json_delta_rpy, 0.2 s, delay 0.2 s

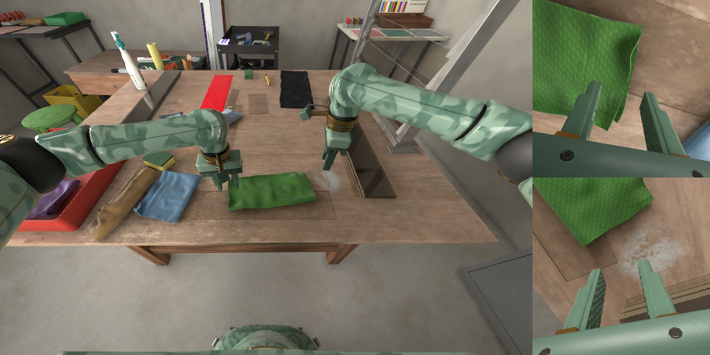R 559 -174 122, -1 0 -100, 99 -17 -1, 34. L 522 117 54, 0 -5 -100, -11 99 -5, 41. Base. Head 0 50. Camera 183 0 496, 64 0 -77, 0 -100 0

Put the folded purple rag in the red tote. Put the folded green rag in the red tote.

{"left": {"position": {"x": -0.5, "y": 0.0, "z": -1.8}}}
